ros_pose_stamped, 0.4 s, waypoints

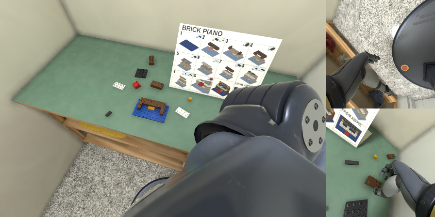R -73 -628 857, 1 0 -100, 49 -87 0, 28, tips 15 17 124, 15 77 125, 6 43 74, -10 40 66, -21 39 59. L 32 270 460, -72 -21 -66, -53 -44 72, 96, tips 15 12 123, 21 -106 124, 4 -106 125, -13 -107 122, -28 -104 102. Base. Head -43 58. Camera 100 -48 1435, 39 -36 -85, -69 -73 0
right_pose: {position: {x: -0.0726, y: -0.6285, z: 0.8573}, orientation: {x: 0.967, y: 0.254, z: 0.004, w: 0.001}}
right_gripper: {position: 0.0282}
right_thumb: {thumb_x: 0.0148, thumb_y: 0.0168, thumb_z: 0.1240}
right_index: {index_x: 0.0153, index_y: 0.0765, index_z: 0.1250}
right_middle: {middle_x: 0.0061, middle_y: 0.0434, middle_z: 0.0741}
right_ring: {ring_x: -0.0098, ring_y: 0.0403, ring_z: 0.0660}
right_little: {little_x: -0.0210, little_y: 0.0393, little_z: 0.0595}
left_pose: {position: {x: 0.0320, y: 0.2702, z: 0.4600}, orientation: {x: 0.798, y: -0.440, z: -0.293, w: 0.290}}
left_gripper: {position: 0.0960}
left_thumb: {thumb_x: 0.0151, thumb_y: 0.0120, thumb_z: 0.1231}
left_index: {index_x: 0.0211, index_y: -0.1057, index_z: 0.1242}
left_middle: {middle_x: 0.0040, middle_y: -0.1062, middle_z: 0.1253}
left_ring: {ring_x: -0.0125, ring_y: -0.1069, ring_z: 0.1215}
left_little: {little_x: -0.0281, little_y: -0.1044, little_z: 0.1022}
base: {forward: 0.0000, left: 0.0000, turn_left: 0.000}
head: {pan: -0.758, tilt: 1.012}

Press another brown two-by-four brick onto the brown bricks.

right_pose: {position: {x: -0.0719, y: -0.6291, z: 0.8542}, orientation: {x: 0.967, y: 0.254, z: 0.002, w: 0.002}}
right_thumb: {thumb_x: 0.0147, thumb_y: 0.0169, thumb_z: 0.1240}
right_index: {index_x: 0.0153, index_y: 0.0767, index_z: 0.1250}
right_middle: {middle_x: 0.0061, middle_y: 0.0431, middle_z: 0.0737}
right_ring: {ring_x: -0.0098, ring_y: 0.0403, ring_z: 0.0657}
right_little: {little_x: -0.0216, little_y: 0.0393, little_z: 0.0595}
left_pose: {position: {x: 0.0320, y: 0.2703, z: 0.4600}, orientation: {x: 0.798, y: -0.440, z: -0.293, w: 0.290}}
